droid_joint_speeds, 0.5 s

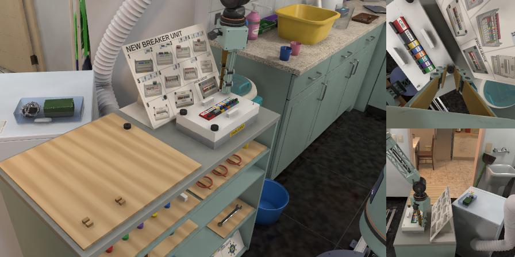R joints -3 37 110 0 32 -50, 747 37 930, 0 0 -100, 80 -60 0, 24. Torso joints 126. Base. Camera 84 1038 1511, 52 -65 -55, -75 -65 6

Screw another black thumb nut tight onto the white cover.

[0.00, 0.00, -0.01, 0.00, 0.01, 1.53, 0.93, 0.000, 0.000, 0.000, 0.000]
